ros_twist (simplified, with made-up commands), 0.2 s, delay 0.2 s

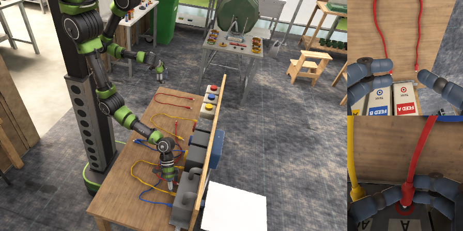R 566 -407 859, 26 4 -96, -19 98 -1, 7, tips 0 -11 126, 12 13 131, -12 14 131. L 302 301 992, 35 12 -93, 9 98 16, 30, tips 0 24 129, 12 -23 130, -12 -23 131. Base. Camera 650 -1029 1895, -14 73 -67, 96 26 8

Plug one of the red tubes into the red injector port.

right_twist: {linear: {x: 0.017, y: 0.002, z: 0.004}, angular: {x: 0.00, y: 0.00, z: 0.00}}
right_gripper: {position: 0.000}
right_thumb: {thumb_x: 0.000, thumb_y: 0.008, thumb_z: -0.008}
right_index: {index_x: 0.000, index_y: 0.000, index_z: 0.000}
right_middle: {middle_x: 0.000, middle_y: -0.005, middle_z: -0.004}
left_twist: {linear: {x: -0.002, y: 0.000, z: 0.001}, angular: {x: 0.00, y: 0.00, z: 0.00}}
left_gripper: {position: 0.030}
left_thumb: {thumb_x: 0.000, thumb_y: 0.000, thumb_z: 0.000}
left_index: {index_x: 0.000, index_y: 0.000, index_z: 0.000}
left_middle: {middle_x: 0.000, middle_y: 0.000, middle_z: 0.000}
cmd_vel: {linear: {x: 0.000, y: 0.000}, angular: {z: 0.00}}
